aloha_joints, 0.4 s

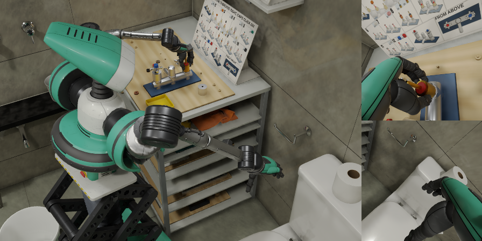R joints 25 146 -51 128 -7 13 129, 362 -468 933, 0 0 -100, 100 0 0, 96, tips 15 -12 123, 21 106 124, 4 106 125, -13 107 122, -28 104 102. L joints 108 53 -99 98 61 -70 67, 618 237 928, 0 0 -100, -97 -26 0, 23, tips 16 -26 124, 25 -65 125, 5 -65 125, -10 -40 60, -21 -40 54. Torso joints 201. Base. Camera -407 -1041 2045, 45 59 -67, 77 -63 -4
[1.887, 0.918, -1.722, 1.711, 1.060, -1.219, 1.172, 0.24, 0.016, -0.026, 0.124, 0.025, -0.065, 0.125, 0.005, -0.065, 0.125, -0.010, -0.040, 0.060, -0.021, -0.040, 0.054, 0.434, 2.551, -0.891, 2.227, -0.124, 0.224, 2.246, 1.00, 0.015, -0.012, 0.123, 0.021, 0.106, 0.124, 0.004, 0.106, 0.125, -0.013, 0.107, 0.122, -0.028, 0.104, 0.102, 0.201, 0.000, 0.000, 0.000]

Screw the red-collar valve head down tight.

[1.840, 1.014, -1.670, 1.640, 1.408, -0.920, 0.365, 0.09, 0.019, -0.063, 0.108, 0.021, -0.045, 0.118, 0.005, -0.047, 0.117, -0.010, -0.042, 0.057, -0.021, -0.040, 0.052, 0.432, 2.547, -0.892, 2.227, -0.125, 0.220, 2.245, 1.00, 0.015, -0.012, 0.123, 0.021, 0.106, 0.124, 0.004, 0.106, 0.125, -0.013, 0.107, 0.122, -0.028, 0.104, 0.102, 0.202, 0.000, 0.000, 0.000]
